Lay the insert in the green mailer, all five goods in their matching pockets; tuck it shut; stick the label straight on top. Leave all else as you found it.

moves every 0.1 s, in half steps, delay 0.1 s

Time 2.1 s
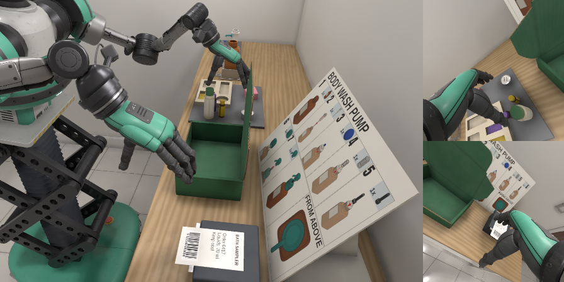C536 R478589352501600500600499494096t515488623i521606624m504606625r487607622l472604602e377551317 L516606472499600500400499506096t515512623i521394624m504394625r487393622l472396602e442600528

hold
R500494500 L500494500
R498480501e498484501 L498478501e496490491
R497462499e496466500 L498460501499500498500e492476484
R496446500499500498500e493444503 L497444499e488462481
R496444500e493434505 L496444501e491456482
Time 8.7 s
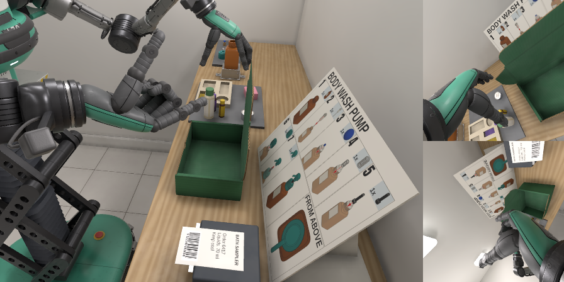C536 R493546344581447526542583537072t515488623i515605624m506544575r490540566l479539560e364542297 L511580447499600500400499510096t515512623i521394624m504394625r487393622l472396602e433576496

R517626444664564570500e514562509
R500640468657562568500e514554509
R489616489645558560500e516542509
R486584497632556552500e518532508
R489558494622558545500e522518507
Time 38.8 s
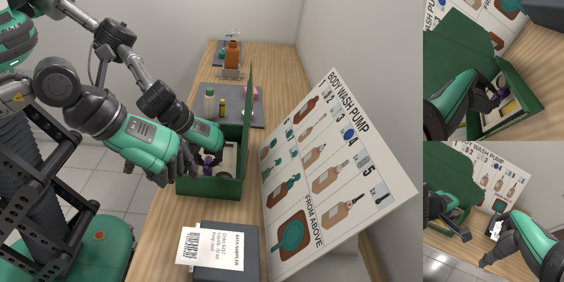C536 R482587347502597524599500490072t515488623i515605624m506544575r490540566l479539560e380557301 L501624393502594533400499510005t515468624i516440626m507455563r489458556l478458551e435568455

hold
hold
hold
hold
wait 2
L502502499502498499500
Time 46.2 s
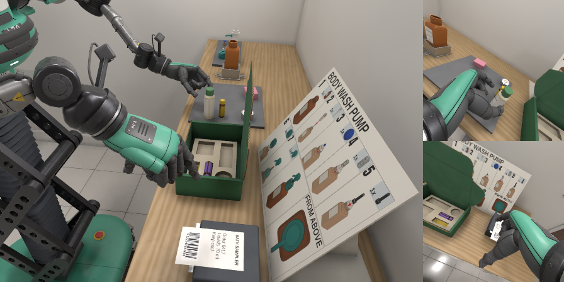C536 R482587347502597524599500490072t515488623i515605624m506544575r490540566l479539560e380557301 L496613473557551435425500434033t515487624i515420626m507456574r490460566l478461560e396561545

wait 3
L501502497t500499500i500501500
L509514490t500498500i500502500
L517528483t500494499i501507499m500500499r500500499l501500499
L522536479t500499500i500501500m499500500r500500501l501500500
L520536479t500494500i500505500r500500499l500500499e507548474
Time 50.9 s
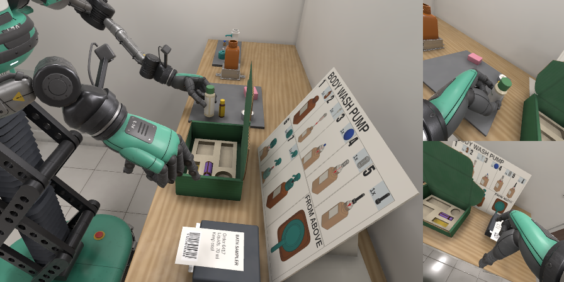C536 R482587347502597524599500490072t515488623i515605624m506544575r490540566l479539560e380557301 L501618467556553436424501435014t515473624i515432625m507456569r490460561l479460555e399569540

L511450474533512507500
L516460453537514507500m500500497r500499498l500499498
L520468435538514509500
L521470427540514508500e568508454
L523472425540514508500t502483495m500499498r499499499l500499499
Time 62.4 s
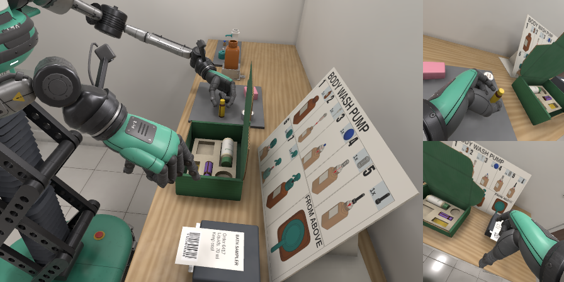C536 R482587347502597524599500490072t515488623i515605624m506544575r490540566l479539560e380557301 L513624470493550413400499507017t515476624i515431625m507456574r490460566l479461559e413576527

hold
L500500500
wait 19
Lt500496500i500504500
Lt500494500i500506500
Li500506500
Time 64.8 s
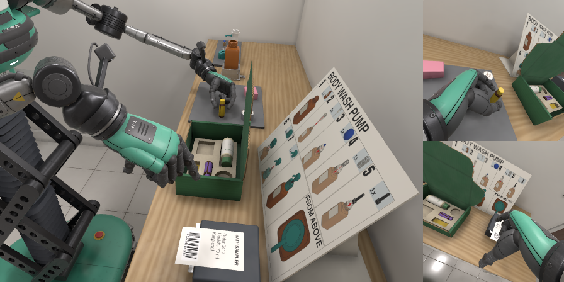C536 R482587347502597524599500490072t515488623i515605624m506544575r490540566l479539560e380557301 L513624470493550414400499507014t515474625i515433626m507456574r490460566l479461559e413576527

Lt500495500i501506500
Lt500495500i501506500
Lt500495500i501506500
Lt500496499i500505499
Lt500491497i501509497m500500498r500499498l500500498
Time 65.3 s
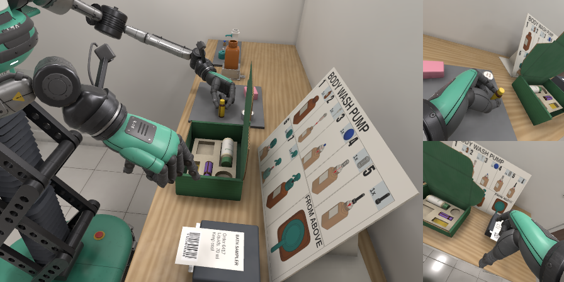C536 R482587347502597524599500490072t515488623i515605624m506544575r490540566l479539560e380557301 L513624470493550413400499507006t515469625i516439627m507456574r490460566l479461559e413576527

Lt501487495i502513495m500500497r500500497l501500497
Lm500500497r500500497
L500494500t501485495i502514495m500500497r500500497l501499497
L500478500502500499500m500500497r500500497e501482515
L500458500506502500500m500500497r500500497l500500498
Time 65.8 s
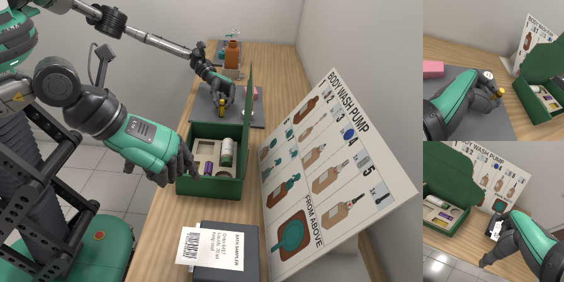C536 R482587347502597524599500490072t515488623i515605624m506544575r490540566l479539560e380557301 L513624470493550414400499507004t515468624i516440625m507456570r490460562l479460555e413575528

L499434498515502501500t502485496m500500497r500500497l500500498
L494422490526504501500
L481430467534506500500m500500497r500499497l500499498
L467450442539506500500
L455468423539506500500m500500497
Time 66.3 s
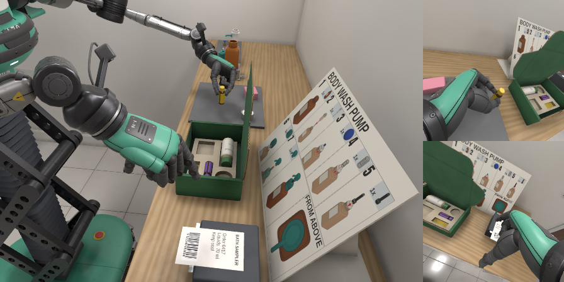C536 R482587347502597524599500490072t515488623i515605624m506544575r490540566l479539560e380557301 L511609466491566425401497510004t515467624i516440626m507456565r490459557l479460552e414560536

L452478415539506500500m500499498r499499499l500499499
L451486412539506502500
L455486410541504501500
L460486408540504499500r500498499e556488455
L467488403540506499500
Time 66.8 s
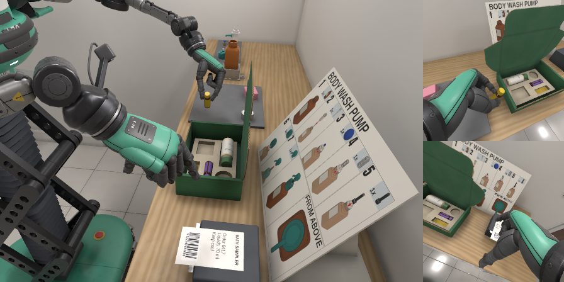C536 R482587347502597524599500490072t515488623i515605624m506544575r490540566l479539560e380558301 L499605445487587452401492513005t515467624i516440626m507455563r490458556l478459551e423554532

L473490397540506499500
L477492391540506499500
L487496387539506502500
L494500384539506502500e569482358
L501502380539506500500e557476343
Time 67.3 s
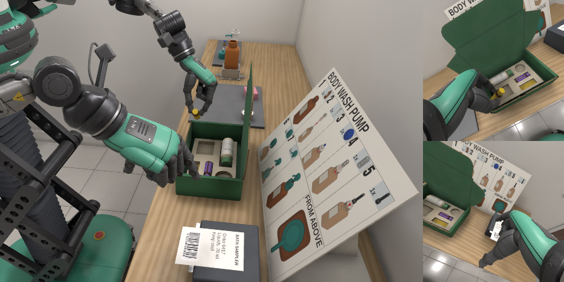C536 R482587347502597524599500490072t515488623i515605624m506544575r490540566l479539560e380558301 L494603420484598485402487515005t515467624i516440626m507455563r490457556l478459551e441552505

L504508383540506498500e539476335
L502528399540506499500
L500550421539506500500
L498572451536504499500
L497584475532504499500
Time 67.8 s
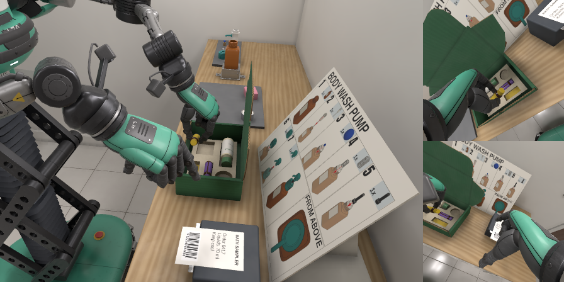C536 R482587346502597524599500490072t515488623i515605624m506544575r490540566l479539560e380558301 L494610396484597519403481514005t515467624i516440626m507455563r490457556l478459551e445550467

L496574491525504499500
L499556496517504500500e478532455
L499528498e487524477
L498512501
hold
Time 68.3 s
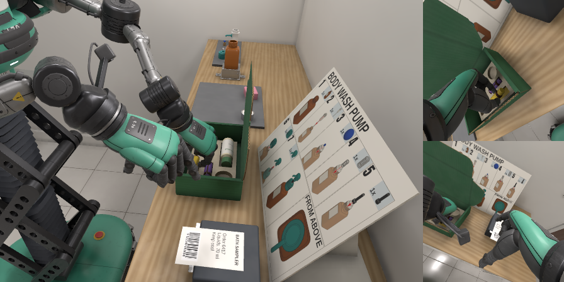C536 R482587347502597524599500490072t515488623i515605624m506544575r490540566l479539560e380557301 L494624394485592536403479513005t515467624i516440626m507455563r490457556l478459551e441556457

L501500502500500500500
hold
hold
hold
hold
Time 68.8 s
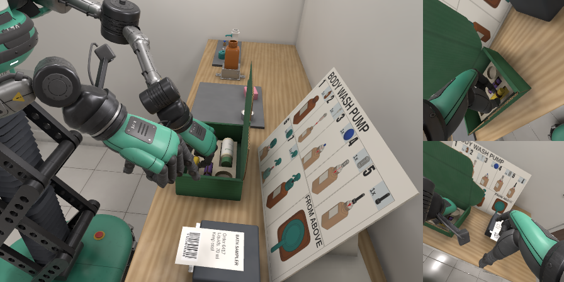C536 R482587347502597524599500490072t515488623i515605624m506544575r490540566l479539560e380557301 L494624395485592536403479513005t515467624i516440626m507455563r490457556l478459551e441556457

hold
L499498498500498500500
L500498496497494499500
L501506497t503486496
L503514501
L502514506502500499500
L501510508
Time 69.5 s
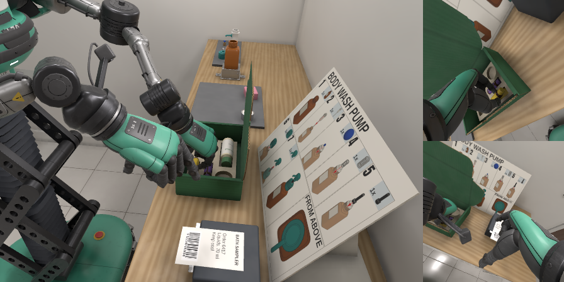C536 R482587347502597524599500490072t515488623i515605624m506544575r490540566l479539560e380557301 L494626394484593534403480511005t516467625i516440625m507455563r490457556l478459551e440557456

L501506508504500500500
L500504504504500500500
L500500500504500500500
hold
hold
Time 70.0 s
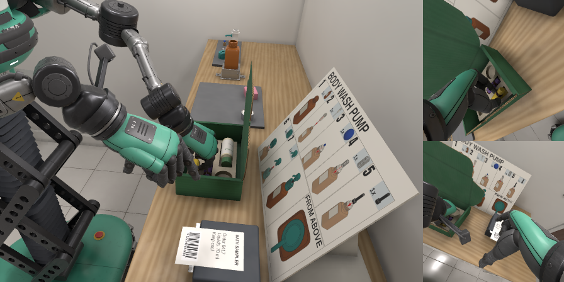C536 R482587347502597524599500490072t515488623i515605624m506544575r490540566l479539560e380557301 L494626395484591537403479510005t517468625i516441625m507455563r490457556l478459551e440557455

hold
hold
L499502503t500486496
hold
hold
hold
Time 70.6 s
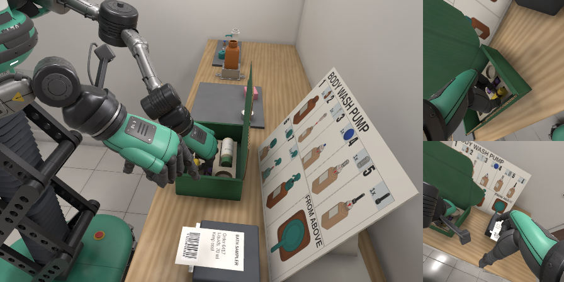C536 R482587347502597524599500490072t515488623i515605624m506544575r490540566l479539560e380557301 L494627396485591537403479510005t516468625i516441625m507455563r490457556l478459551e440557455

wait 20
Lt500492498i501507498
L499500503t501500500i500501500
Lt500501500i500499500
L501498502t500501500i500498500
L500496500t500503500i500497500
L500490500t500503500i499496500
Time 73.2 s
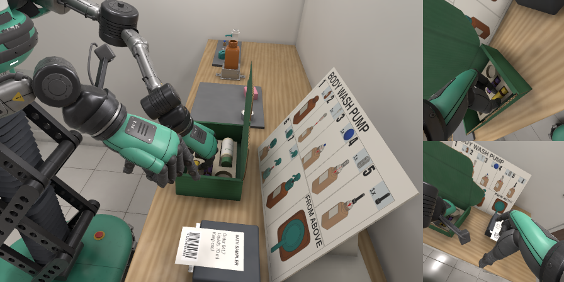C536 R482587347502597524599500490072t515488623i515605624m506544575r490540566l479539560e380557301 L494626396484591537403479510007t516469625i516440625m507455563r490457556l478459551e440557455

L499472503497500499500t499507500i499492500m500502503r500502504l500500502
L502454510497498499500t499505500m500501503r500501503l500501503
L506440532495496498500m499501507r500502507l501502506
L513436557493494498500i500499500m499500505r500501504
L520452585491494499500r500500504l500500503e524478600
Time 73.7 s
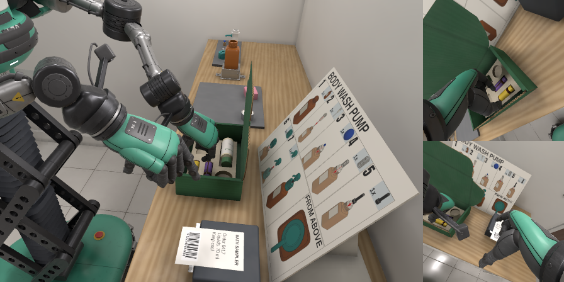C536 R482587346502597524600500490072t515488623i515605624m506544575r490540566l479539560e380557301 L495617399485593535402481509016t515475625i515431625m506457569r490459562l479460556e444553465

L524474602492494501500m500500502r500500502l500500502e516484608
L526492612494496500500m500500502r500500502e506492609
L527494614494496500500m500500502e496498607
L528494611493496498500m500500502r500501501l501500501e489496601
L530496611493494498500m500500502r500501501e484496592
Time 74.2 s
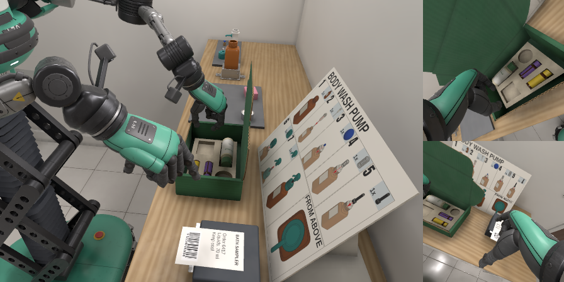C536 R482587347502597524599500490072t515488623i515605624m506544575r490540566l479539560e380557301 L501612425485595527402482506017t515476625i515431625m506457572r490459565l478461559e445551492

L534494609493494498500m500500502l500500501e480494583
L538496610494494500500r500500501e477494575
L542498608494496500500
L547500606493496498500
L550498603492494497500
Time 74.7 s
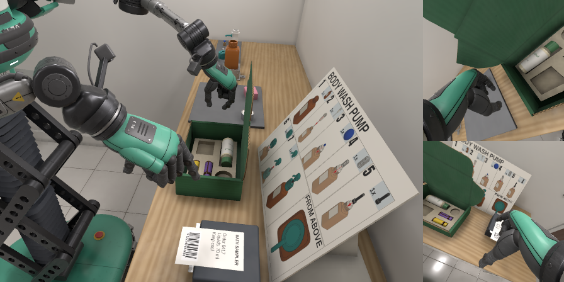C536 R482587347502597524599500490072t515488623i515605624m506544575r490540566l479539560e380557301 L510611452484597521401483503017t515476625i515431625m506457574r490460566l478461560e439550511

L554500601492494497500
L557500598491494499500
L561502597491494499500e491494516
L563502596490494497500e497494508
L565502595492494497500
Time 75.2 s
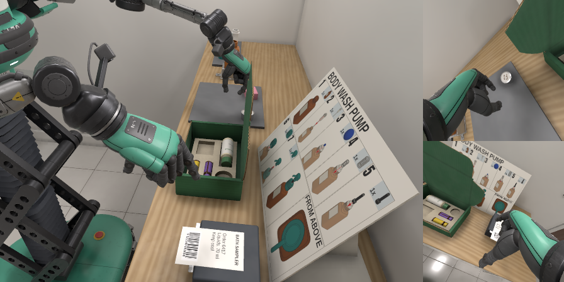C536 R482587347503597524599500490072t515488623i515605624m506544575r490540566l479539560e380557301 L525611477485598513401485499017t515476625i515431625m506457574r490460566l478461560e436550517

L565500595492494497500
L562504594490494497500
L555514588490494497500
L544526575490492495500
L526536552492494495500
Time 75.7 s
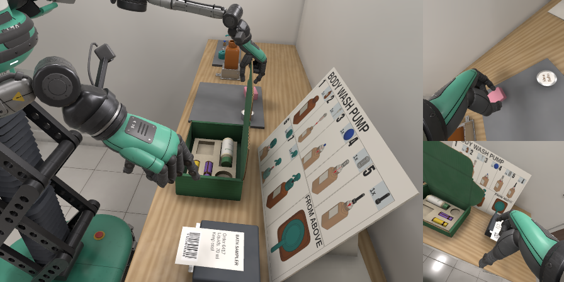C536 R482587347502597524599500490072t515488623i515605624m506544575r490540566l479539560e380557301 L539613501486599504401486495017t515476625i515431625m506457574r490460566l478461560e440551510

L512538530492494497500
L502526510
hold
hold
hold
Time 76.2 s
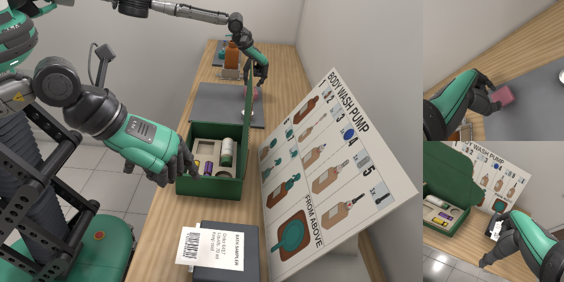C536 R482587347502597524599500490072t515488623i515605624m506544575r490540566l479539560e380557301 L542620506488599499401488492017t515476625i515431625m506457574r490460566l478461560e440553506

L500500500
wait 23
L500500500t500503500i500497500
L500502500t500508500i500492500
L499504498t500512500i500488500
L497504499
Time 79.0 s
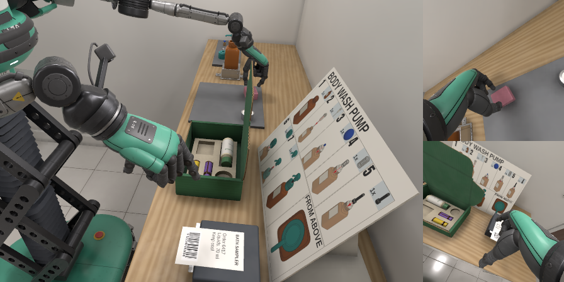C536 R482587347502597524599500490072t515488623i515605624m506544575r490540566l479539560e380557301 L542620506488599499401488492025t515481625i515425626m506457574r490460566l478461560e440554506

L497504499
L498504501
L498504501i500499500
L498504501
L498512501
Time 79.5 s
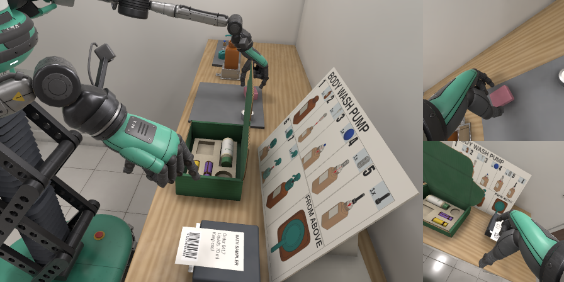C536 R482587347502597524599500490072t515488623i515605624m506544575r490540566l479539560e380557301 L541621506488599499401488492035t515488625i515418625m506457574r490460566l478461560e440554506

L497522499
L497526499
L499522498
L500516500
L500510500
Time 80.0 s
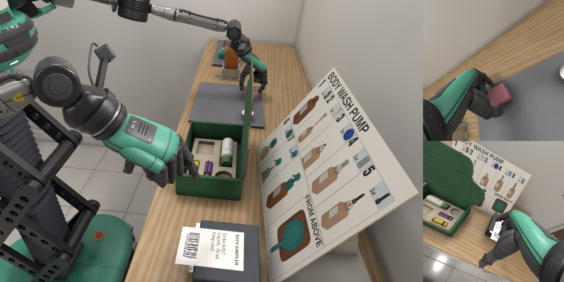C536 R482587347502597524599500490072t515488623i515605624m506544575r490540566l479539560e380557301 L541626506488599499401488492036t515488625i515418625m506457574r490460566l478461560e441556504

hold
L500502500
hold
hold
hold
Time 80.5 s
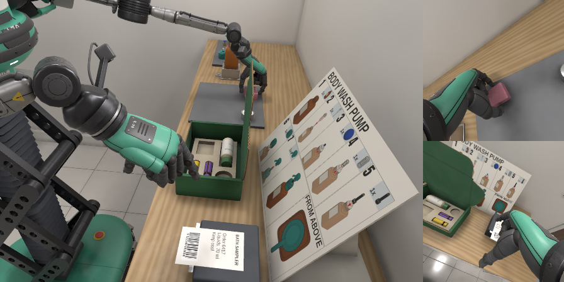C536 R482587347502597524599500490072t515488623i515605624m506544575r490540566l479539560e380557301 L541627506488599499401488492035t515488625i515418625m506457574r490460566l478461560e441557503

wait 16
Lt500499500i500501500
Lt500496500i500505500
hold
Lt500496500i500505500
Lt500496500i500505500
Lt500496500i500505500
Lt500496500i500506500
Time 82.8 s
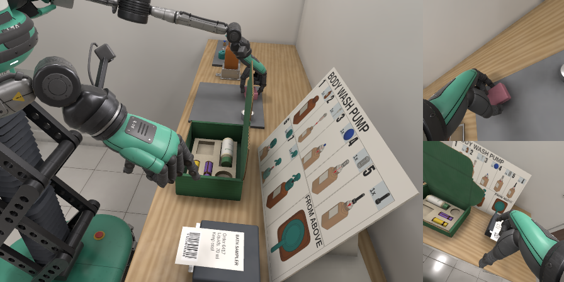C536 R482587347502597524599500490072t515488623i515605624m506544575r490540566l479539560e380557301 L541627506488599499401488492026t515483625i515425626m506457574r490460566l478461560e441557503

Lt500498499i500503499
Lt500492498i501507498m500500499r500500498l501500498
Lt501486497i502512497m500500497r500500497
L500496500t501485497i502514497r500500497l501500497
L498484501m500500497r500500497
L498464501m500500497r500500497l500500498
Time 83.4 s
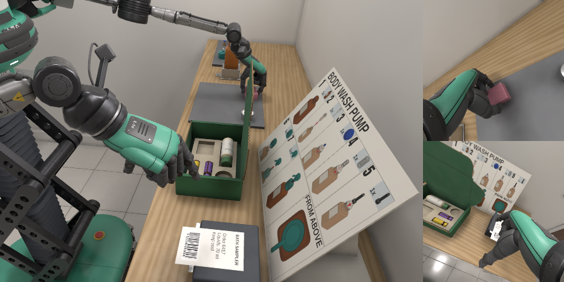C536 R482587347502597524599500490072t515488623i515605624m506544575r490540566l479539560e380557301 L541627506488599499401488492024t515481624i516427625m506457571r490460563l479461557e440556504

L500440500m500500497r500500497l500500498
L499420496499502503500i501515497m500500497r500500497l500500498
L482420475e485464551
L461434449499504503500m500500497r500499497l500499498
L439464425
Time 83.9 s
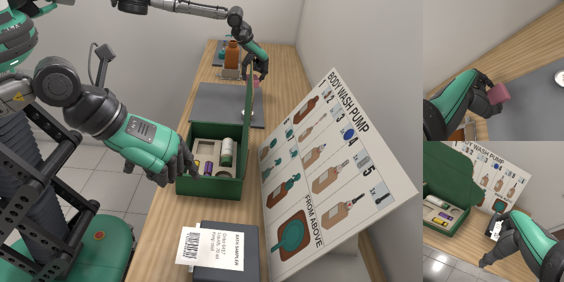C536 R482587347502597524600500490072t515488623i515605624m506544575r490540566l479539560e380557301 L539611503487599499401487493024t515481624i515427625m506457567r490460559l479460554e437550516

L432482413501504502500
L428496408501504504500m500499498r499499499l500499498
L429500405500504504500
L431502404500504504500e495500508
L437502402500506504500m500499499r500499499e500498500
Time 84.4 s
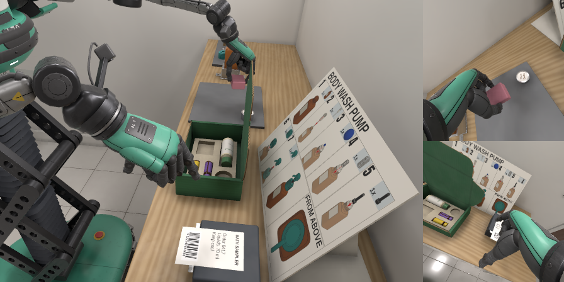C536 R482587347502597524600500490072t515488623i515605624m506544575r490540566l479539560e380557301 L523608481486599500401486496024t515481624i515427625m506456563r490458557l478459551e432549524

L442500400e508500488
L445500397500506504500e515504477
L453502394500506504500e521506466
L458502392500506504500e526508456
L466502389500506504500e530508445
